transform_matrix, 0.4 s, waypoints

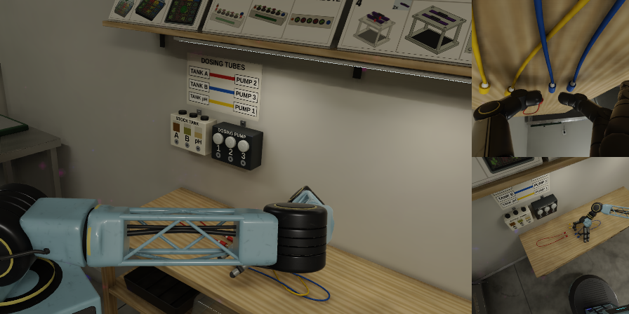R 730 156 847, -32 54 -78, -92 -37 12, 27, tips 0 -27 158, 30 125 157, 0 24 160, -30 125 157. Base. Camera -17 -726 1632, 57 73 -37, 80 -60 5
matrix: 0.222 -0.921 -0.320 0.730 -0.756 -0.370 0.541 0.156 -0.616 0.122 -0.778 0.847; gripper: 0.027; thumb: 0.000 -0.027 0.158; index: 0.030 0.125 0.157; middle: 0.000 0.024 0.160; ring: -0.030 0.125 0.157
base: 0.000 0.000 0.000

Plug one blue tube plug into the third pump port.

matrix: 0.231 -0.917 -0.326 0.729 -0.753 -0.380 0.537 0.153 -0.616 0.122 -0.778 0.831; middle: 0.000 0.024 0.161
